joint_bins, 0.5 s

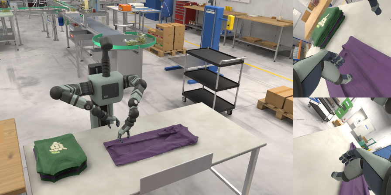R joints 122 52 47 130 18 -13 -97, 360 -75 877, 2 17 -99, 6 98 17, 40, tips 12 13 104, 18 66 105, 3 66 106, -11 66 102. L joints 108 -7 53 53 33 -47 -99, 550 -71 878, 2 18 -98, 7 98 18, 39, tips 13 -13 104, 18 -65 105, 3 -66 105, -10 -66 102. Torso joints 656. Base. Camera 1947 -702 1925, -78 45 -43, 49 87 2

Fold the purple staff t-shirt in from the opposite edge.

130 128 129 132 129 131 130 128 128 128 128 128 128 128 128 128 128 128 128 128 131 133 131 138 129 133 129 125 128 128 128 128 128 128 128 128 128 128 128 128 128 207 65 127
